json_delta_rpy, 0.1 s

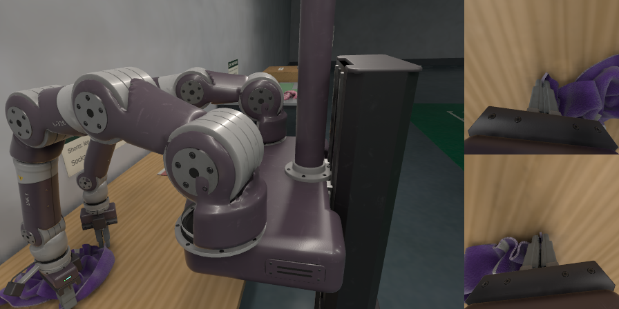R 540 -96 821, 5 2 -100, -80 -59 -5, 8. L 486 116 820, 4 -2 -100, 92 -39 4, 3. Base. Camera -49 523 1401, 24 -89 -38, -97 -24 -5

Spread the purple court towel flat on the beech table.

{"left": {"position": {"x": -0.5, "y": 0.5, "z": -0.7}, "grip": 0.02}}
